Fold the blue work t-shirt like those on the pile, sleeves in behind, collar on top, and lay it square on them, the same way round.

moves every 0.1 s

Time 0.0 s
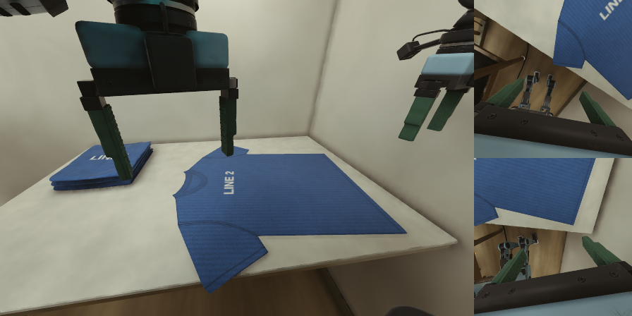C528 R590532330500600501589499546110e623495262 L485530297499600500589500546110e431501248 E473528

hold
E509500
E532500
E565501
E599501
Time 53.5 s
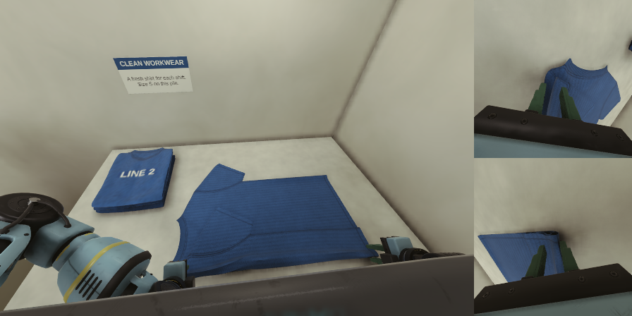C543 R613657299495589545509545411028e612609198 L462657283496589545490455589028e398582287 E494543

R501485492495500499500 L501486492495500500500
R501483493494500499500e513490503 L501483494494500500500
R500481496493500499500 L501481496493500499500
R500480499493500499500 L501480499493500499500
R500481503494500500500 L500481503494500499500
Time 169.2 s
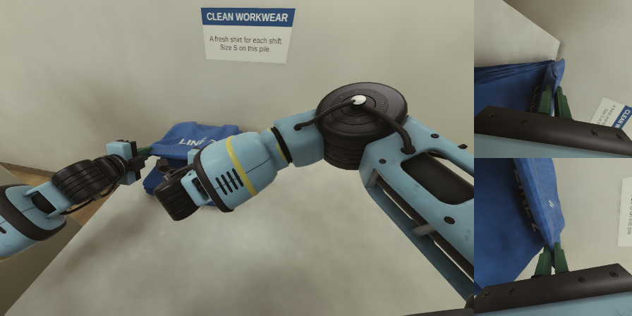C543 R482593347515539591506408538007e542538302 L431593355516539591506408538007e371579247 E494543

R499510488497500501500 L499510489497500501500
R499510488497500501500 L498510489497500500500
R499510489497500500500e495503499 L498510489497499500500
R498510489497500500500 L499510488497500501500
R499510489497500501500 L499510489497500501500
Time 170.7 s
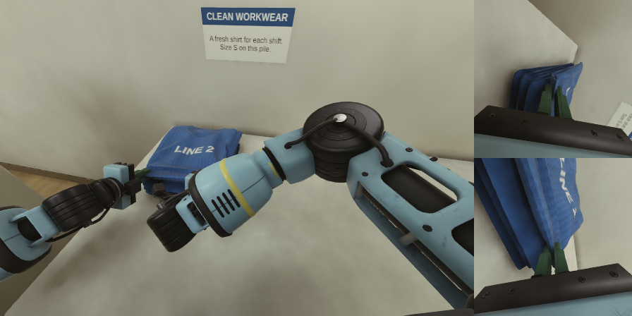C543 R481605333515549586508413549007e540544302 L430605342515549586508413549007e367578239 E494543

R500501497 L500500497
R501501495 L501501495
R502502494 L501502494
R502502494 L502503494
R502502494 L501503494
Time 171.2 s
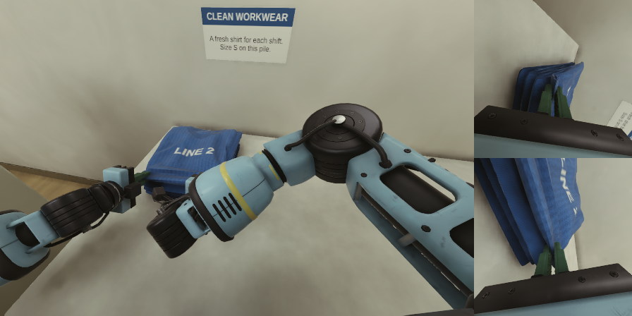C543 R481606331515549586508413549007e540545302 L431606339515549586508413549007e367578238 E494543

R501502494 L501502494
R501501496
hold
hold
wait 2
R500500500500500501515 L500501499500500500515
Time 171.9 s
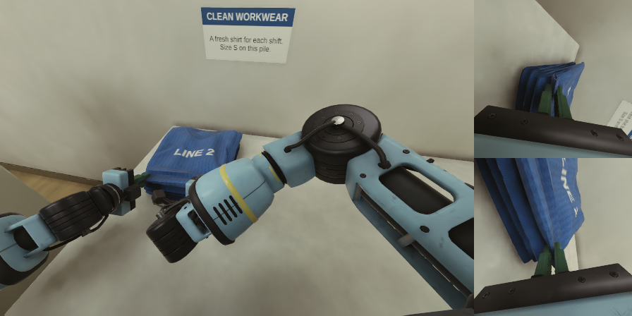C543 R481606329515549586508413549007e540545302 L431607338515549586508413549008e367578237 E494543

hold
L500500500
hold
hold
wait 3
R500500498 L500501498
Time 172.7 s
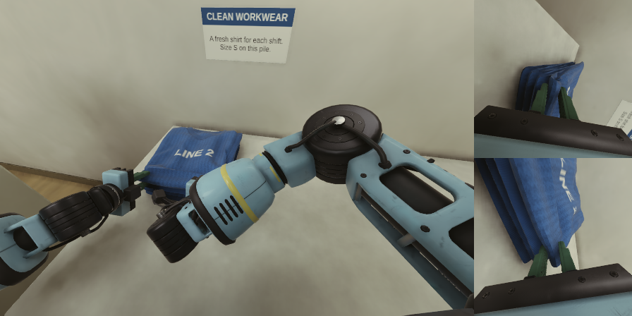C543 R481606329514549586509413549022e540545302 L431606338515549586508413549022e367578237 E494543

R499499495 L499500496
R498499492501500499500 L499499492500500500500
R498498490e494497498 L499498490501500500500
R498497488501500500500e493497498 L499497488e498505487
R498497487502500500500 L498497487502500500500e500513482
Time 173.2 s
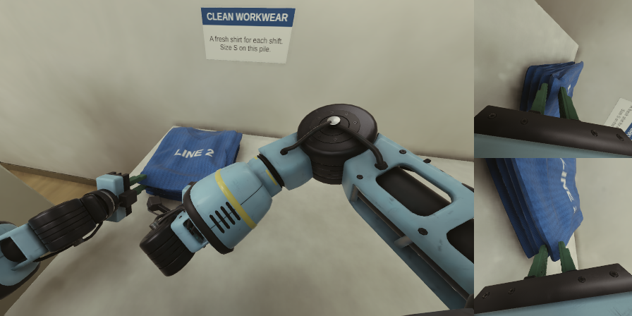C543 R481605324515548587508412547022e538545301 L430606333515548586508412548023e365579233 E494543

R498498486 L498497486e502518480
R497497486501500499500 L498497487502501500500e503518480
R497497488502500500500 L498497488e504516482
R498497490502500500500 L498498489501500500500e503513484
R499498492 L498498492e502509488
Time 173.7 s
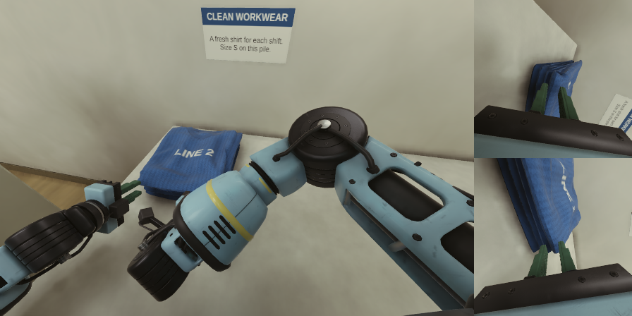C543 R480604318515545588508411545022e534545300 L429604327516546587508411545023e367587223 E494543

R499499494 L499498495501500500500e502506492
hold
hold
hold
hold
R507497497500498500540 L498496498499500500540
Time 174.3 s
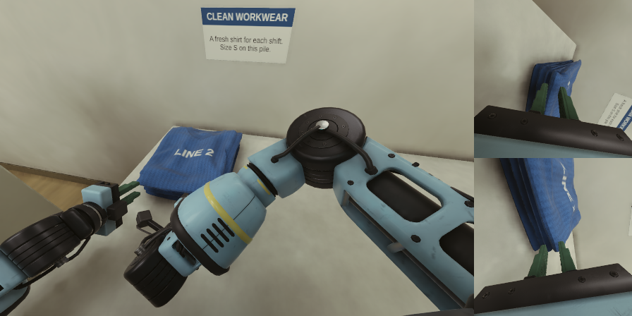C543 R479604317514545588508411545022e533545300 L428604326516546588508411545023e367588221 E494543

R514493495500497500540e510484503 L496492496498500500540
R519490493499495500540e512473502 L496488495496500501540
R522490493498493500540e518467503 L495487495495500501540
R525490494498491500531e523466502 L494486495494500501536e496493503
R527488495497490500500e530470502 L494485494493500501500e493483505
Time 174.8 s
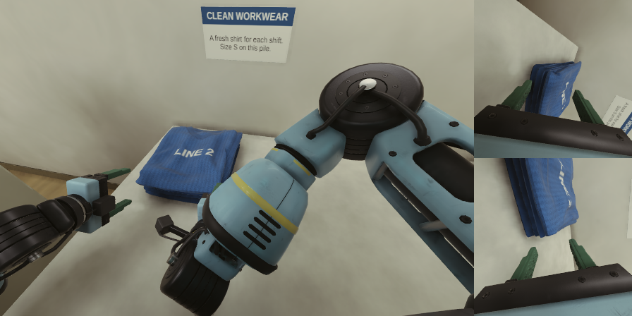C543 R491598313503547588502412547065e542532301 L426597323515553583509415552088e365583222 E494543

R528486499497489500500e538475502 L494483495493500501500
R530487503498489500500e546477502 L493484496494499501500
R530487509498489499500e551481499 L494485498495500501500
R528486513498489499500e560484497 L495485499496500501500
R528486517498489500500e563484491 L495485500497500500500
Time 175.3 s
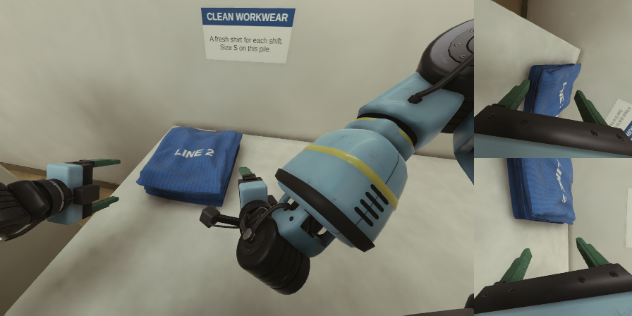C543 R506591317485551585491414550088e568520301 L423589321514561578510421560089e362574225 E494543

R527486519498489500500e564484485 L496486500497500500500
R526486521498489499500e569497482 L495486501497500501500
R525487523498489499500e572511479 L496487501497500501500
R523488525498489500500e569518476 L497488501497500500500
R521489527499488500500e558516473 L498489501497500500500
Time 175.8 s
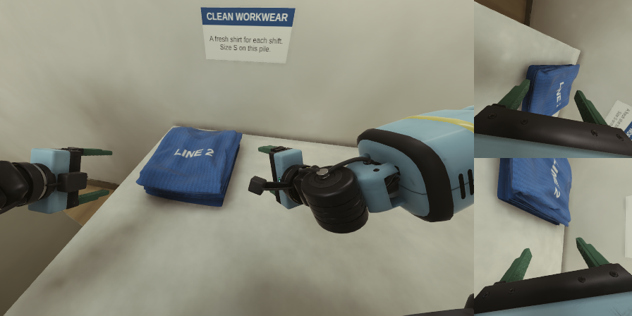C543 R519584329468554578480416550088e603521291 L420582322514565575511424564089e361571228 E494543

R516490530499488499500e544514476 L498490502
R513491532498488499500e533509479 L498492502498500500500
R510492534498487499500e521503484 L498494502
R509492535499487499500e514503489 L499495502499500501500
R508492535498487499500e508504494 L500494502
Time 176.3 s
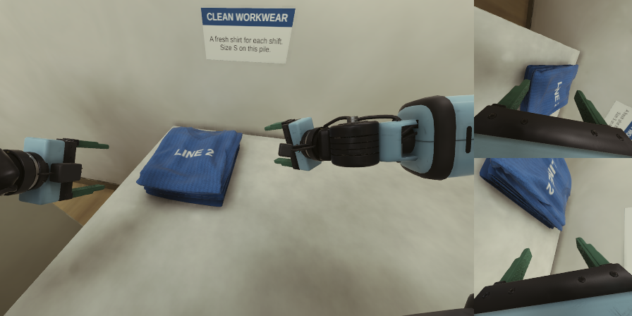C543 R526580347453557568467418546088e619525281 L420578323513567573512426566089e362571232 E494543

R507493534498487499500e501501499 L500494502499500500500
R505493530499489500500e497495501 L499495502
R504495524500491500500e492489503 L499497501499499500500
R504495521499491499500e491488503 L499497501
R505495521499492499500e494497504 L500496501
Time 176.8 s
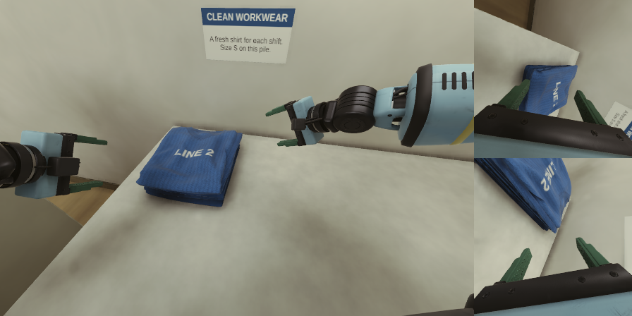C543 R529576362442558557458419541088e617522282 L419576324512568572511427567089e363570234 E494543

R504496520499492499500e498513507 L500497501499500500500
R503496519499492499500e500524509 L500497502
R504496519499491499500e499525509 L500497502
R505495521500490499500 L500497501
R504495522500491500500 L499496501499500500500
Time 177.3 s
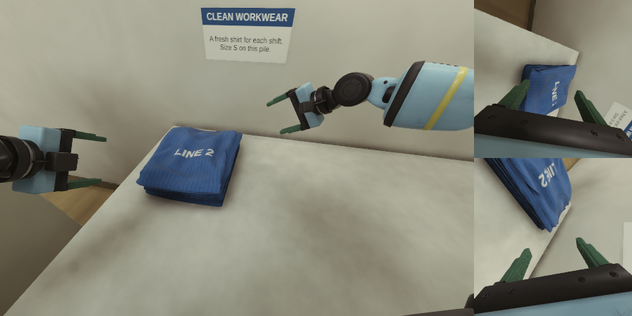C543 R531574373435560546451420535088e615532287 L419574324512569571511428568089e363570236 E494543

R504496520499493500500 L499497501
R503497514500496500500 L500498501
R501498506
hold
R500499500500500500500
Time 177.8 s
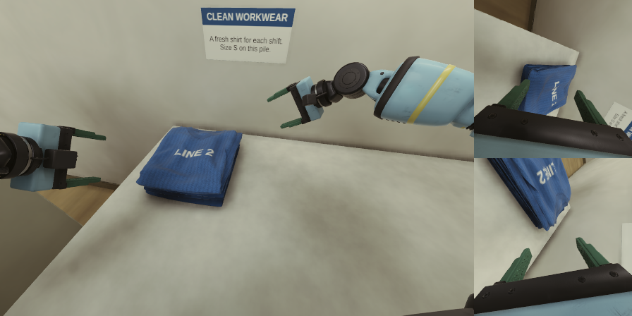C543 R532573378433560543449420532088e612536290 L419573325512570571511428569089e364570237 E494543

hold
hold
R501499495500502500522 L499498498500500500522
R502498489500503500500 L499496496
R504495482500505500500e513485487 L499494494
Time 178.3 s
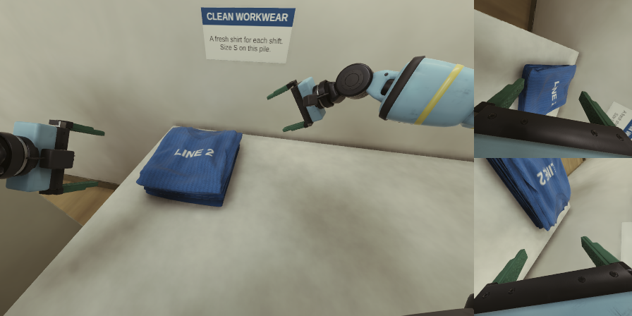C543 R533572375434560545450420534110e614535289 L419572323512570571511428569110e363570236 E494543

R505494476500507499500 L499492492
R506492470500509499500 L498490491
R506492466499510500500 L498489490
R506492465499511500500e518484476 L498489489
R506492465499511499500e518495479 L498489489
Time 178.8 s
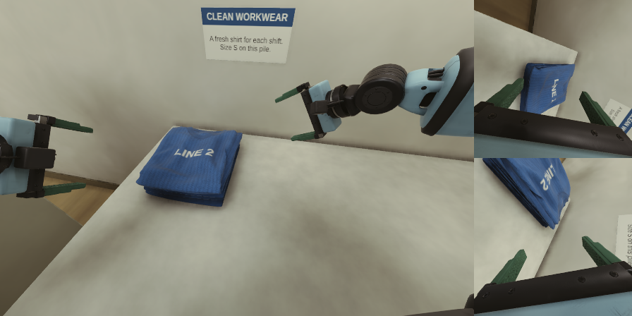C543 R536568358443561555456421543110e623524277 L418567318512570571511428569110e362566234 E494543

R507492465499510499500e519506481 L498489489
R507491466500510500500e517510483 L498489489
R507493469500510500500e514509485 L498491490
R505493473500509500500 L498491492
R503495480499506500500 L498493494
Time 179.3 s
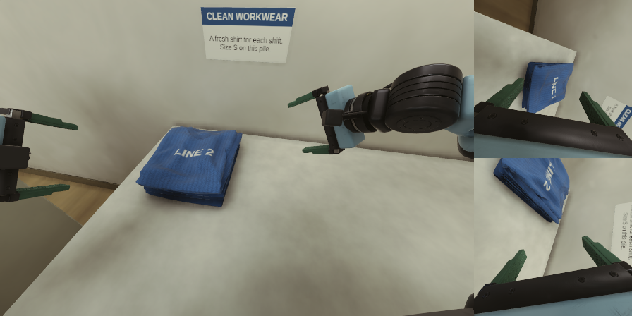C543 R539563341454561564464421550110e632528268 L417561313512570571511428569110e360562231 E494543

R502497486499504499500 L499496496
R502498493 L500498498
hold
hold
hold
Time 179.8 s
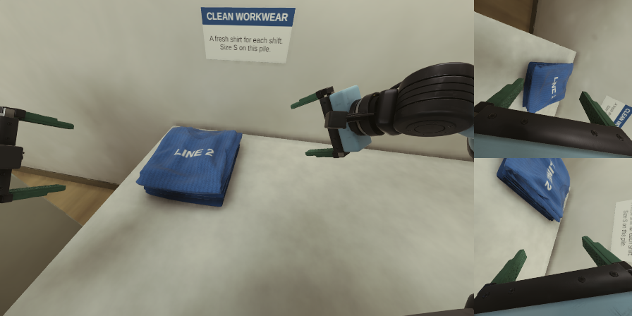C543 R540563338456562565465421551110e632527267 L417560312512570571511428569110e359561230 E494543

hold
hold
hold
hold
hold
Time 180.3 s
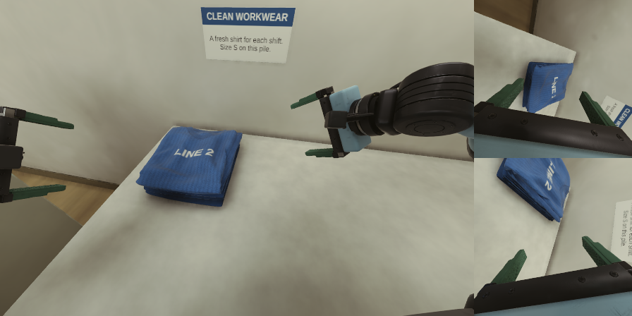C543 R540563338456562565465422551110e632527267 L417560312512570571511428569110e359561230 E494543

done
